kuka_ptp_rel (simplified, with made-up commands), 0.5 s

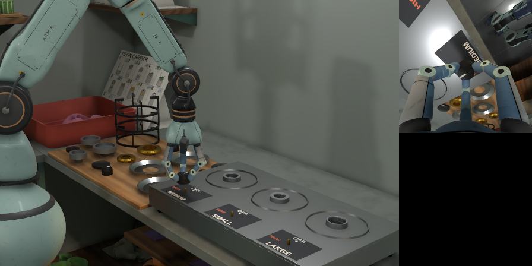R joints 37 22 120 8 32 -141, 316 -253 127, -1 -1 -100, -15 99 0, 27, tips 0 -20 145, 18 12 145, -18 12 145. Torso joints 276. Base. Camera -824 -1141 673, 77 57 -29, 59 -80 1

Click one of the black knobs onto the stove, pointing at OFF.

PTP_REL {A1 0.88, A2 2.34, A3 -1.14, A4 3.53, A5 -0.75, A6 -3.05}
GRIP(36.8)
